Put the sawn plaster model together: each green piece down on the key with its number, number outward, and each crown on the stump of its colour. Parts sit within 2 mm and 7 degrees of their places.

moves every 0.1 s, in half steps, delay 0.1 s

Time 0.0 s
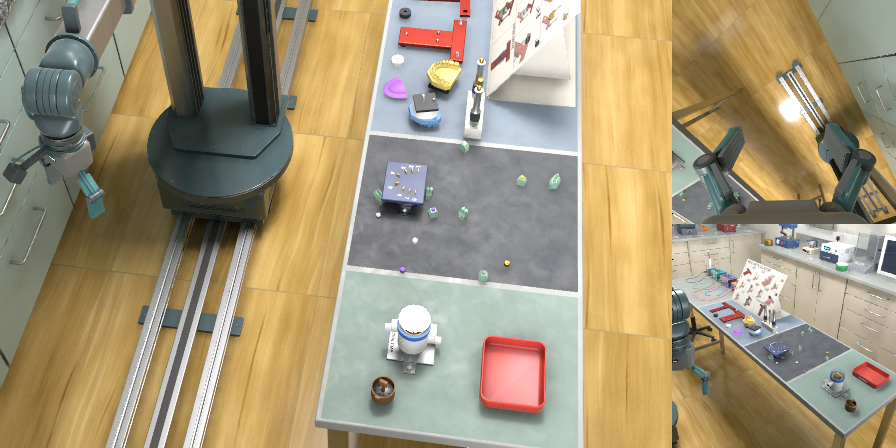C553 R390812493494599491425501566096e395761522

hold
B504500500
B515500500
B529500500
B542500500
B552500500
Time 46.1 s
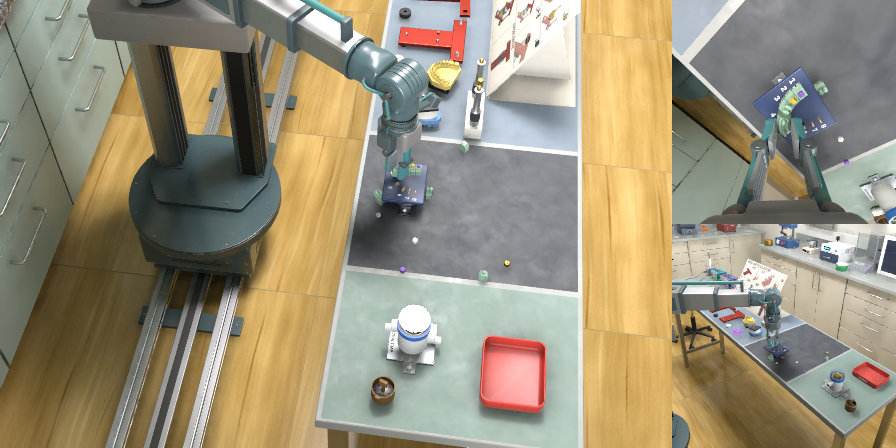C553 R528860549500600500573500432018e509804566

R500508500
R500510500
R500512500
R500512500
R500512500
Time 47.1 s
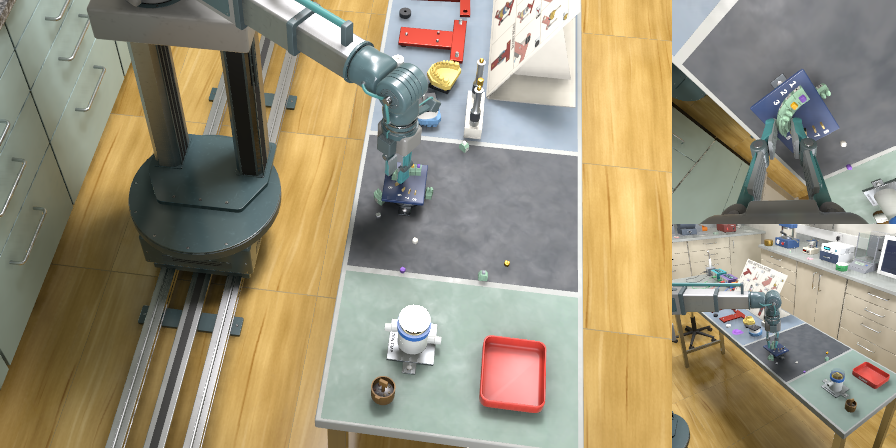C553 R528863549500600500573500432019e509806566

hold
hold
hold
hold
R499494499500504497500
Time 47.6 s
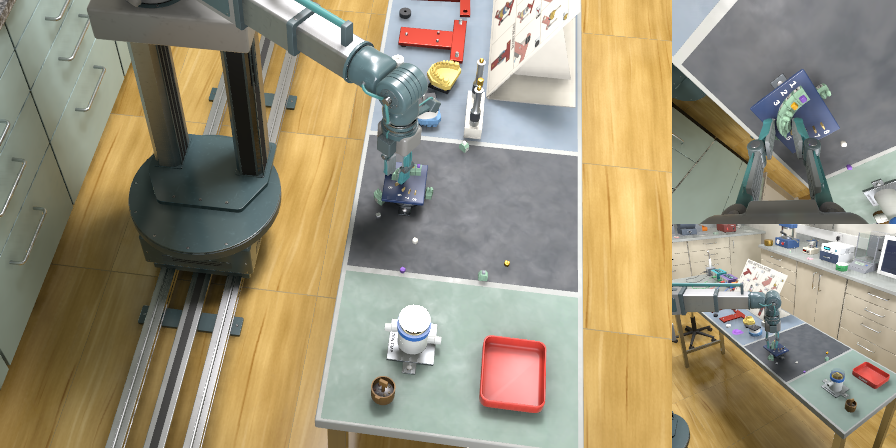C553 R528864549500600500573500432024e509807566

R496486499500508492500
R489482497502516479500
R480486494503524466500
R476492490507532455500
R473498490508536451500
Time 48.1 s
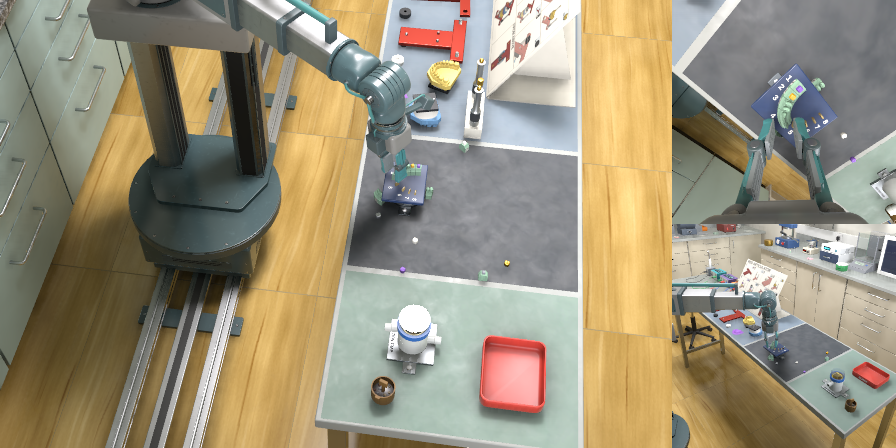C553 R525861549514599500565491424025e502805566

R472502488511536448500
R472506488512536446511
R472508488517534445500
R472508488519532445500
R470510490522530448500
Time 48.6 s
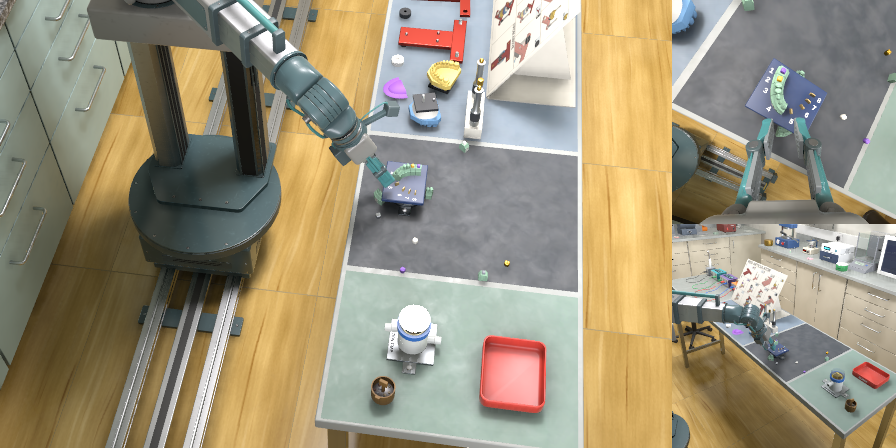C553 R519862546553585501535479409031e477811566

R470510490525530448500
R470512490528528448500
R472516488528526448500
R472524488528522451500
R476530490526518455500
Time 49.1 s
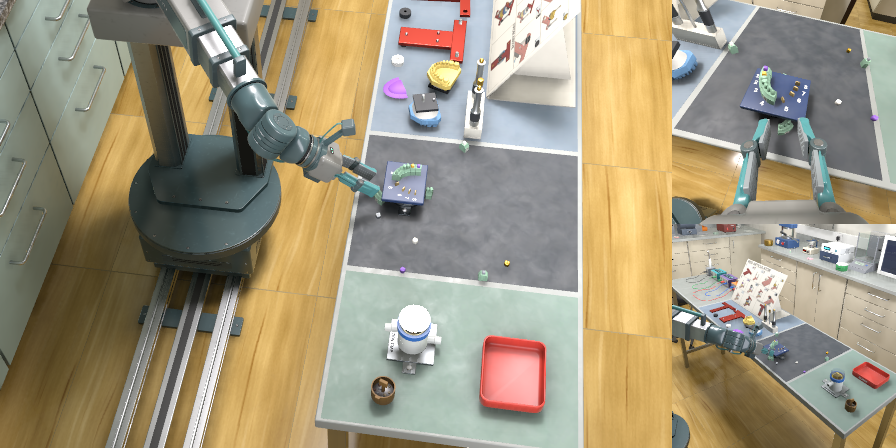C553 R512866543584555500506492400036e453829565

R483530494518510469500
R492524497510506485500
R497514500
R500508500
hold
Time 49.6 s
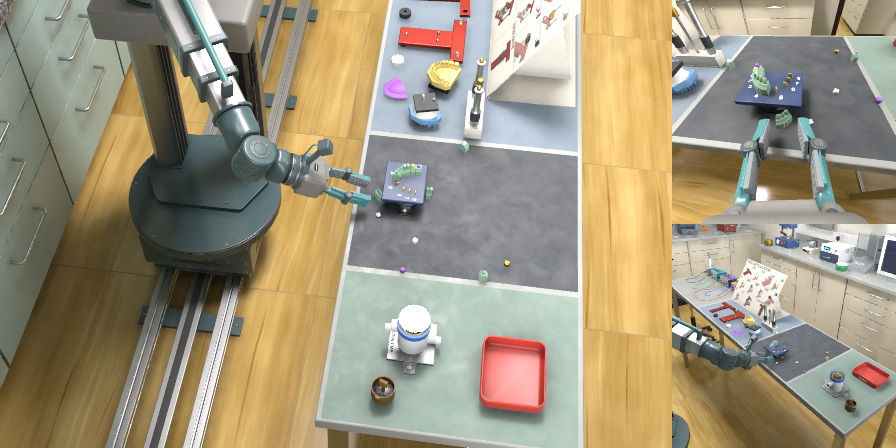C553 R510870543591542500500500400036e448839564

hold
hold
R507504499500496500497
R514508497500494500500
R527514496499490499500
R534518498499490499500
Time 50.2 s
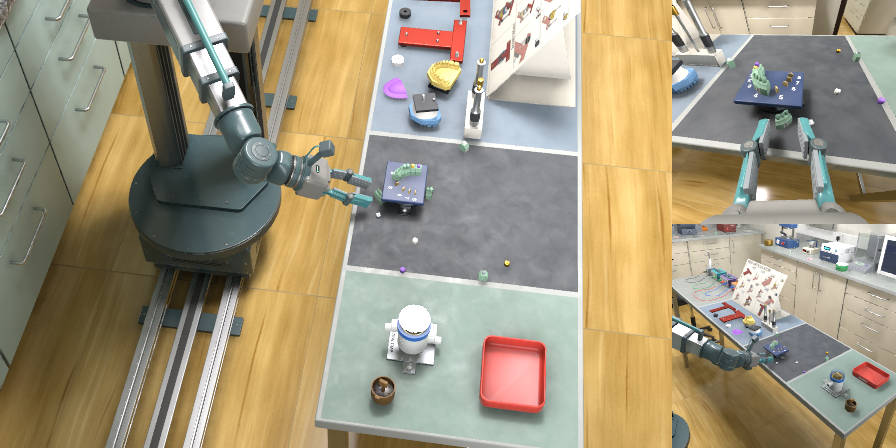C553 R511871542590543501502500400036e449840563

R533516499500492500500
R525510500
hold
R506502500
hold
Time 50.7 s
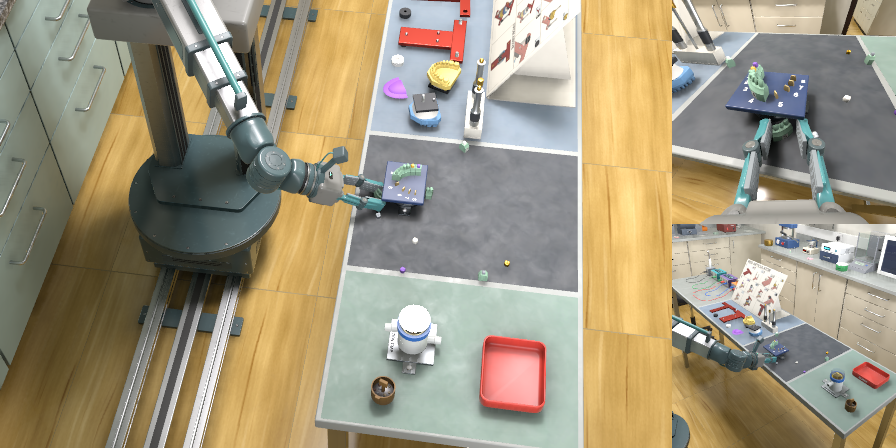C553 R517874542590542506507500400033e455842560

R500500500500500500491
hold
hold
hold
hold
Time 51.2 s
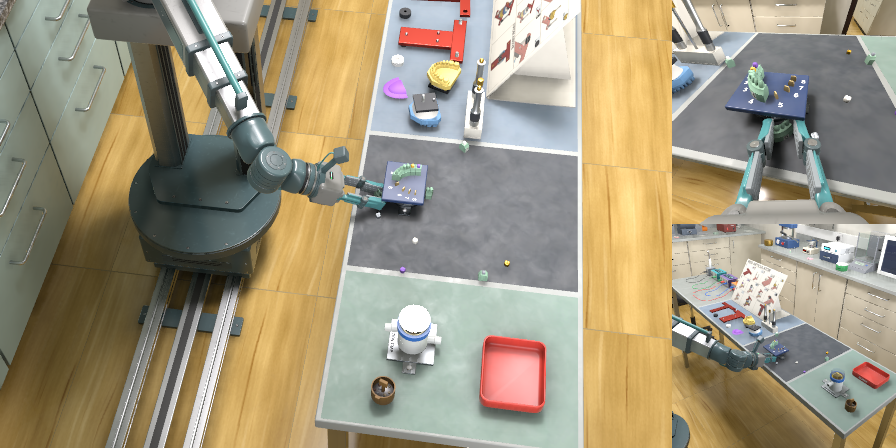C553 R517874542590543506507500400025e455842560

hold
R493500498
R486498497
R473498495
R466498494
R466500494
R473498495
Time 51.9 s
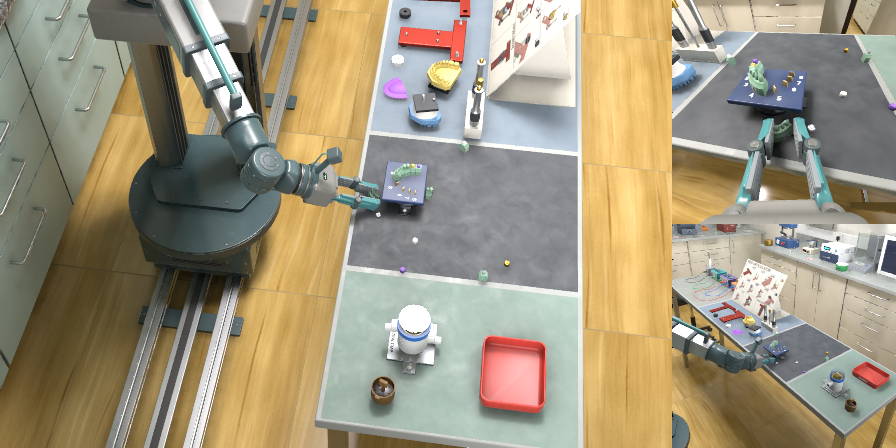C553 R514874541590542506506500400025e451842559

R484490498
R496478496
R503464477
R509456455
R514468422
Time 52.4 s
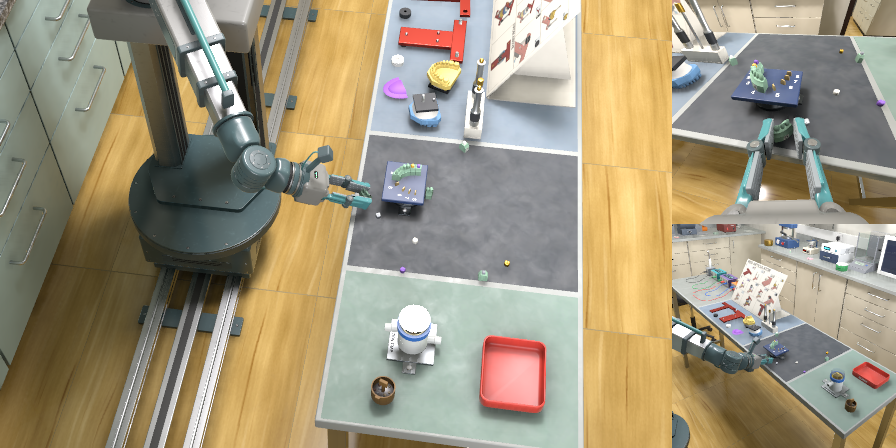C553 R510870540590542506506500400025e449839558

R519490401
R519518407
R516534430
R508534462
R503526483
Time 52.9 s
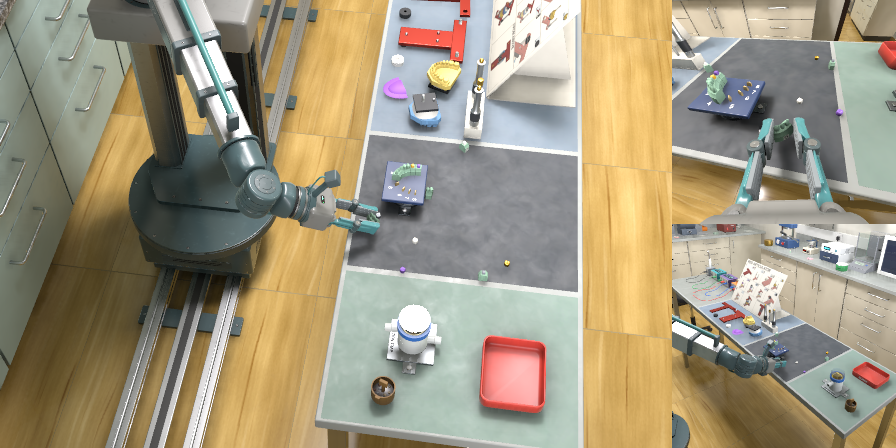C553 R514869522590543506507500400025e453839541

R499520496
R500516500
R500512500
R500508500
hold
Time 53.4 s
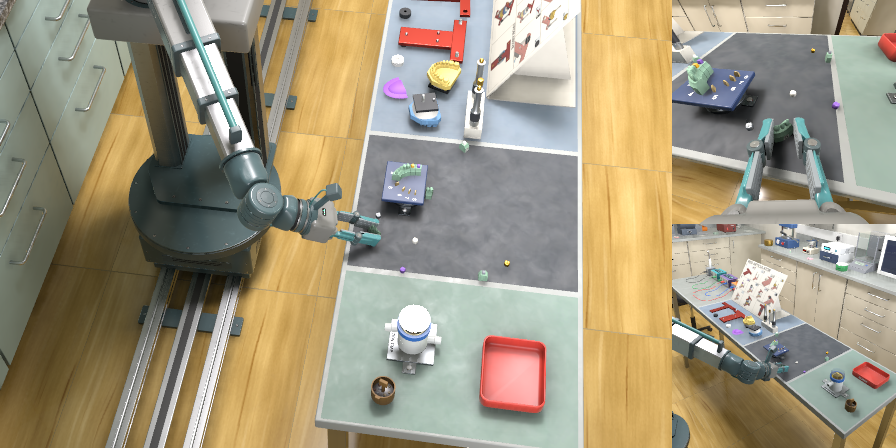C553 R514874520590542506506500400025e453843539

hold
R500504500500500500509
hold
hold
hold
hold
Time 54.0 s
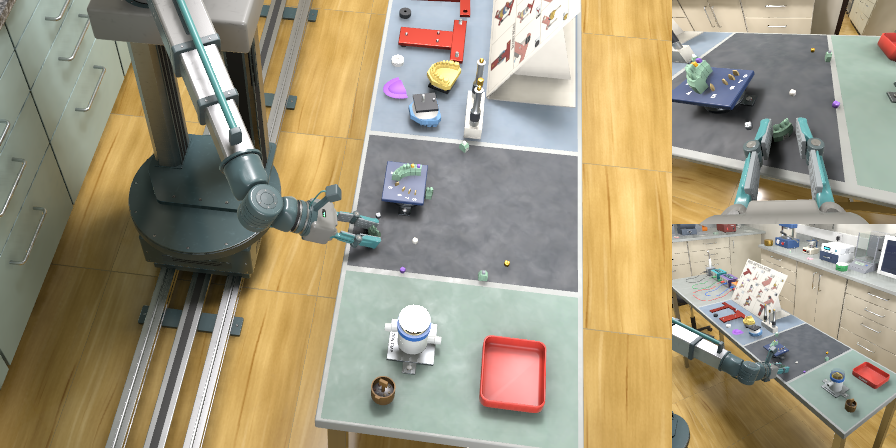C553 R514874520591542506506500400034e453844539

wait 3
R500490500500500500495
R500476500499500501500
R500452500493496504500
R501434501481490510500
R503432500466480519500
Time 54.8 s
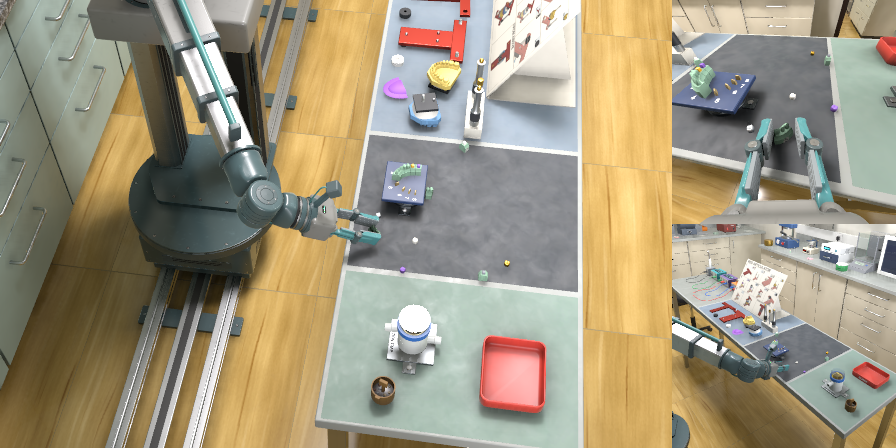C553 R514869520590544506508497400029e454837539

R506440500450472526500
R506458500441464531500
R506474500437458533500
R504486499439452534500
R506494497443448536500
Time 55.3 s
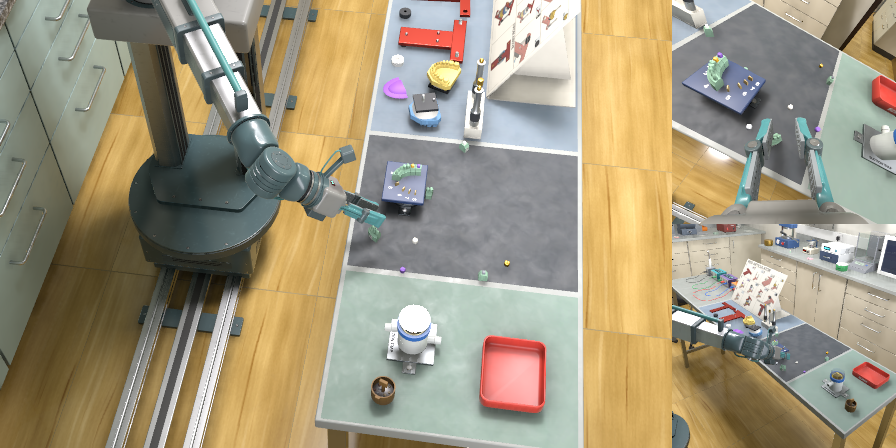C553 R515859520579562505532467411029e459821539

R504500499446446536500
R504504499450444534500
R503508500454440536500
R504508499457438536500
R504510499461436537500
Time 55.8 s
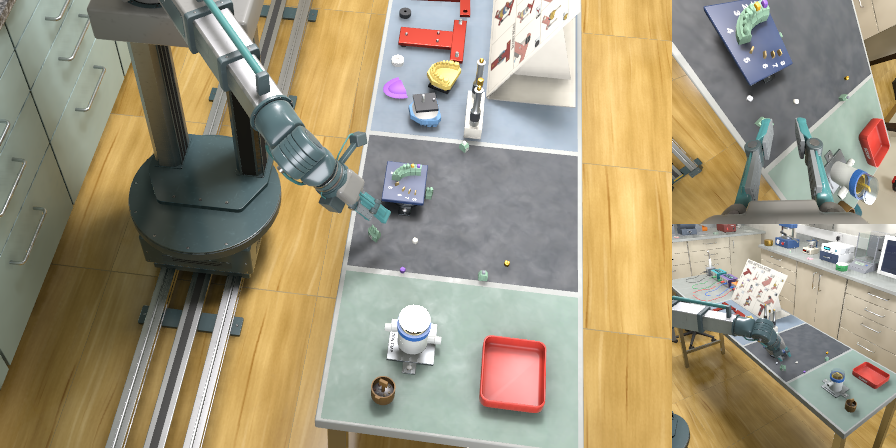C553 R516859520557582504573452452029e471811539

R504510499465434536500
R504510499470430538500
R504510499472428538500
R503512500478428538500
R503514500481428538500
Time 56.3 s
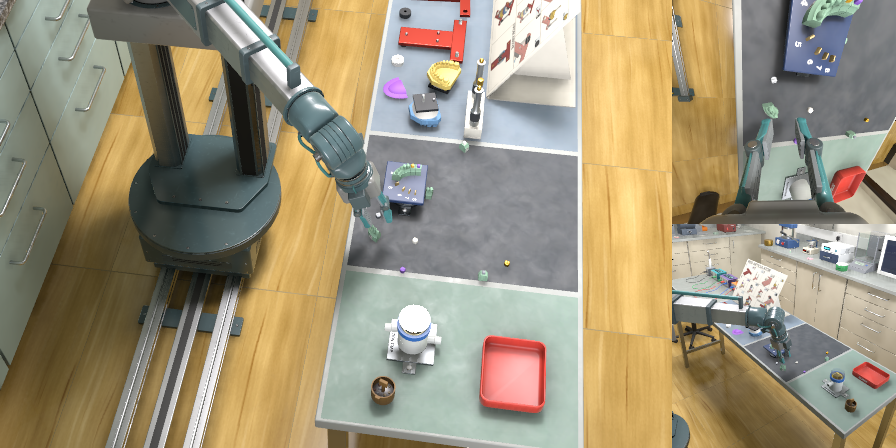C553 R517861519526596502595473514029e489806539

R503514500487430535500
R503516500491436534500
R501516499494452525500
R501516499498470516500
R500512500
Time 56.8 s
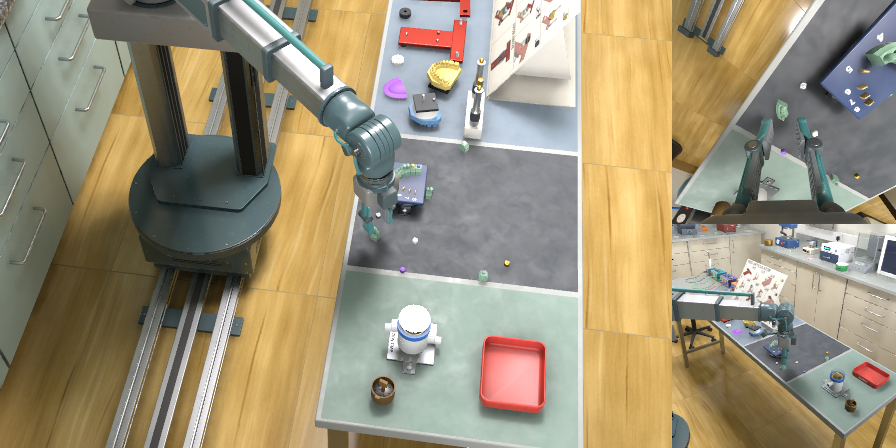C553 R517864519503600500582497557029e500807539

R500506500500496503500
hold
hold
R500506500500504500500
R500514500500506500500
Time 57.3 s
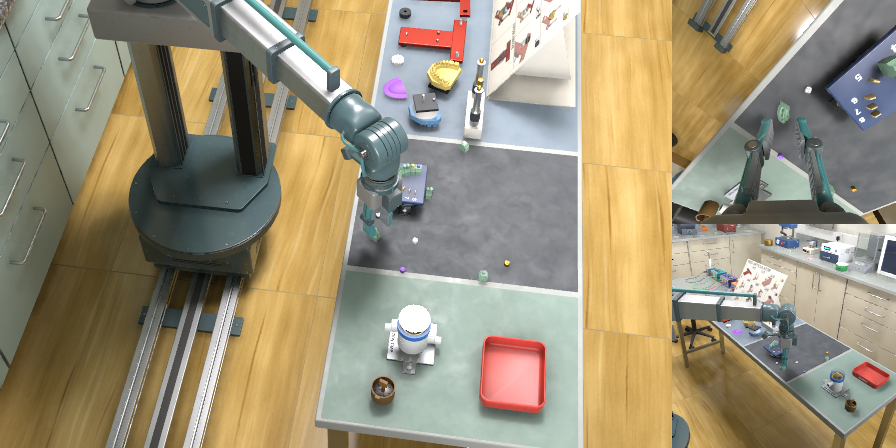C553 R517866519500600500579500561029e502809539

R500526500
R500532500
R500530500
R500524500
hold
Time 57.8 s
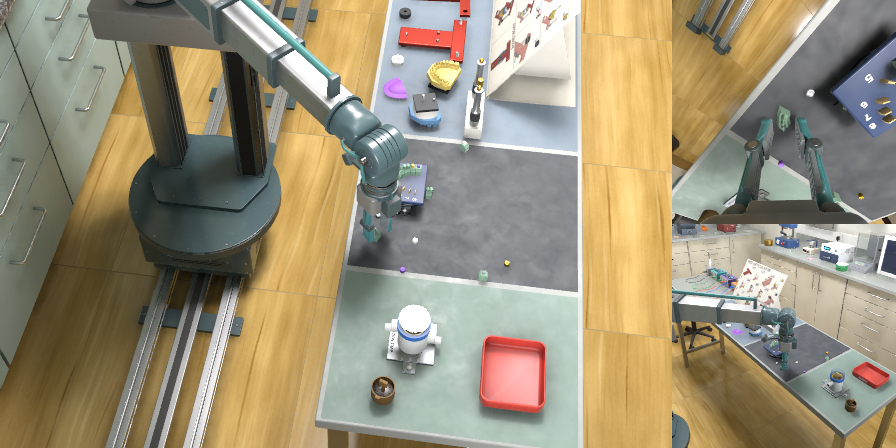C553 R517871519500600500580500559029e502813539

hold
hold
R500500500500500500489
hold
hold
hold
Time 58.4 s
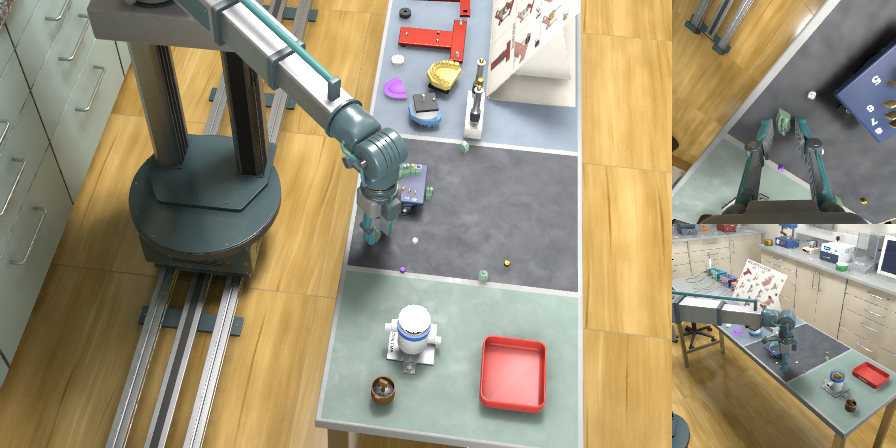C553 R517873519500600500581500559022e502814539

hold
R500500500500500500497
hold
R500500500500500500496
R500500500500500500509
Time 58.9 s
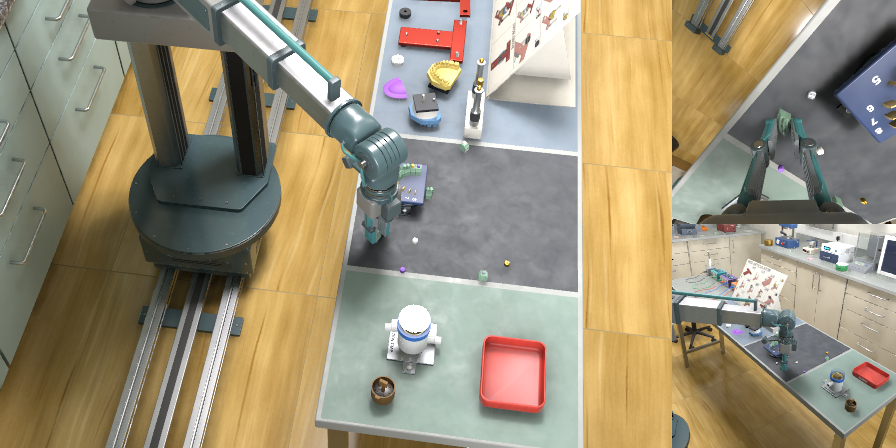C553 R517873519500600500581500559018e502814539

hold
hold
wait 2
R500490500
R501476504500502500500
R509456521500506500500
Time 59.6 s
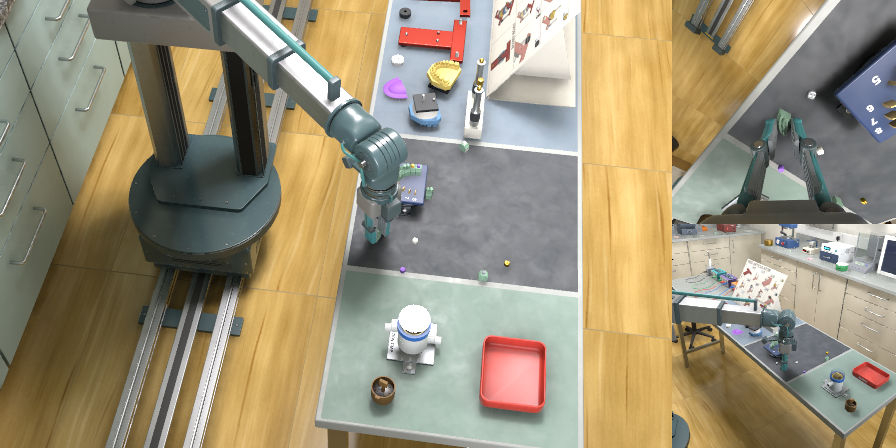C553 R517872519500600500581500559018e502814539

R520442544500510500500
R535442574500516500500
R545450596500520500500
R548468599500520500500
R542484587500518500500
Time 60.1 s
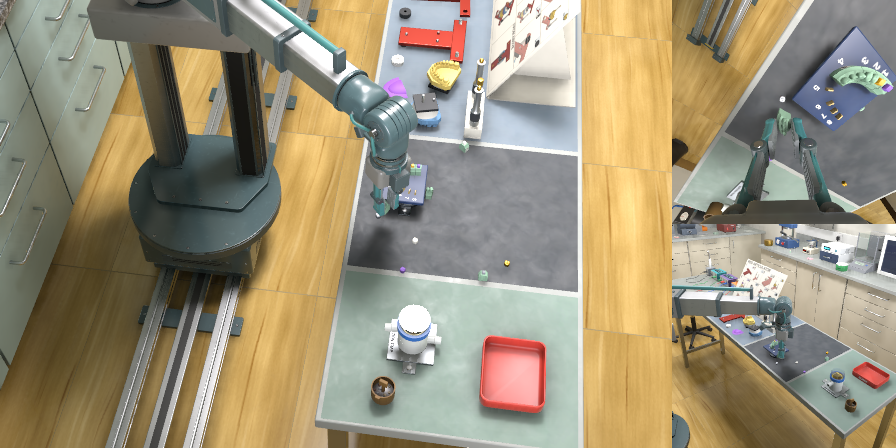C553 R523861531500600500586501552018e506805549

R529498559501514499500
R515508533
hold
hold
hold
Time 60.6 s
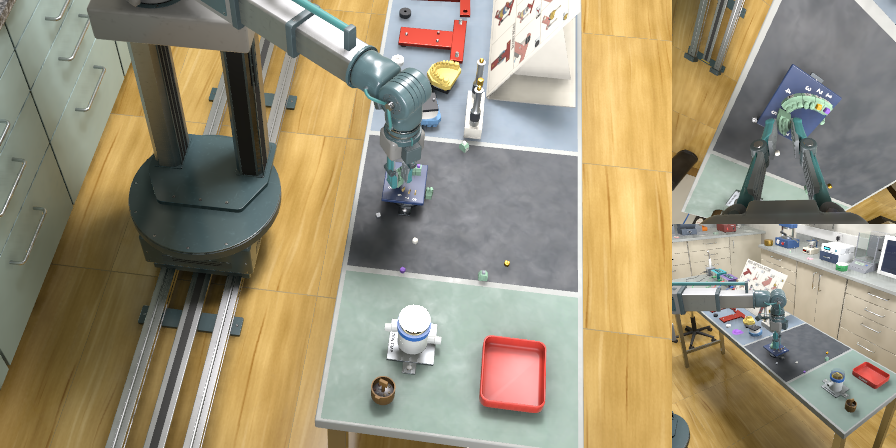C553 R529860543500600500590500544018e510804560

hold
R500500503
R501502504499500501500
R501504504
R500506503
R500508500
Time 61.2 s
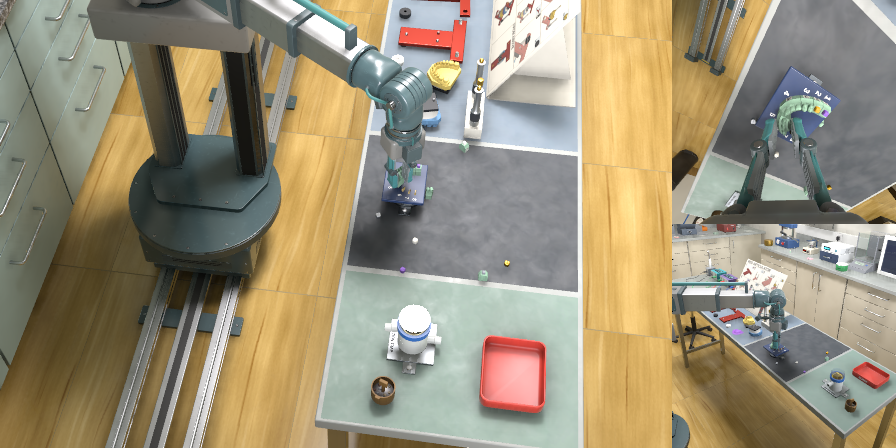C553 R529861544500600500590501544018e511804561

R500510500
R500510500
R500512500
R500512500
R500510500
